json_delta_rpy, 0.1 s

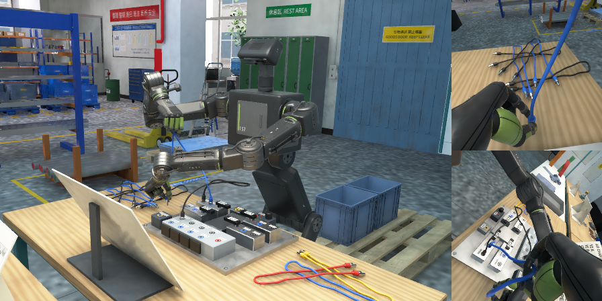R 426 -96 312, 0 0 -100, 0 100 0, 0, tips 16 40 106, 19 49 108, 6 45 63, -10 43 56, -22 42 51. L 459 -104 78, -52 -3 -86, -20 98 9, 2, tips 16 -34 124, 16 -58 125, 7 -45 63, -10 -43 56, -22 -42 51. Base. Camera 1358 1113 612, -69 -69 -23, -71 70 3

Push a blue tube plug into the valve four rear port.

{"right": {"position": {"x": 0.7, "y": 9.2, "z": 3.6}}, "left": {"position": {"x": 15.2, "y": 8.6, "z": 7.3}, "rotation": {"roll": -0.4, "pitch": 0.2, "yaw": 2.9}, "grip": 0.00}}
